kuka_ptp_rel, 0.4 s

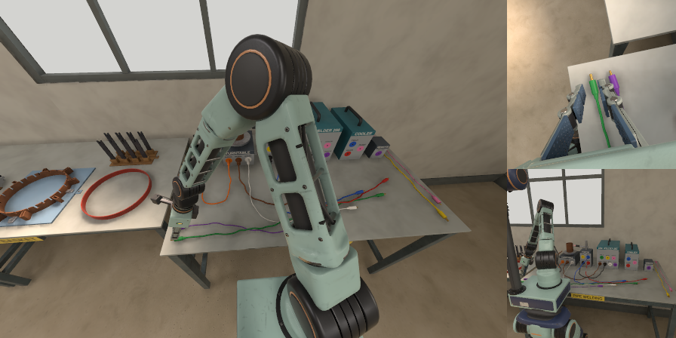R joints -19 35 32 123 7 10 -57, 296 403 858, -3 41 -91, 100 7 0, 26. Torso joints 344. Base. Head -4 46. Camera 0 130 1481, 69 -5 -72, -7 -100 0

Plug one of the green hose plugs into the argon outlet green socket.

PTP_REL {A1 -0.68, A2 1.76, A3 -0.76, A4 -0.13, A5 -0.48, A6 -1.57, A7 -0.14}
